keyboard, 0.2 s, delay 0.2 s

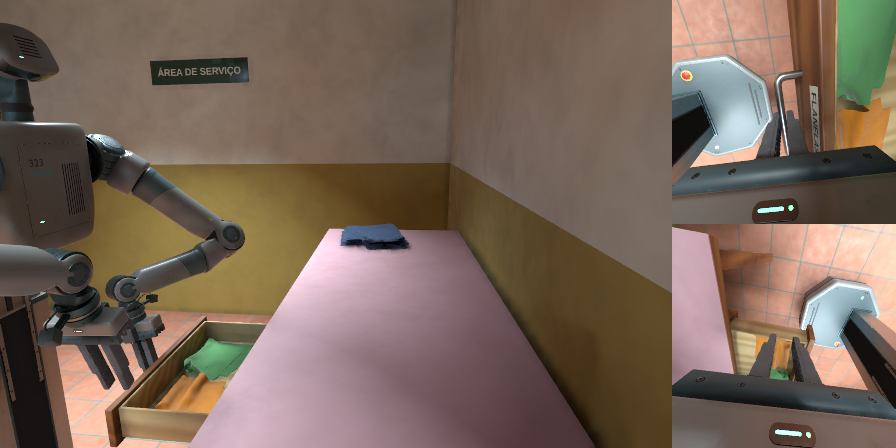R -427 463 720, 8 95 29, -99 5 12, 29. L -516 654 1040, 22 98 -3, 97 -22 -12, 12. Base. Camera 1371, 0 22 98, 100 2 0

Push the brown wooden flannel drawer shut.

L> d20 s2 l1 x12
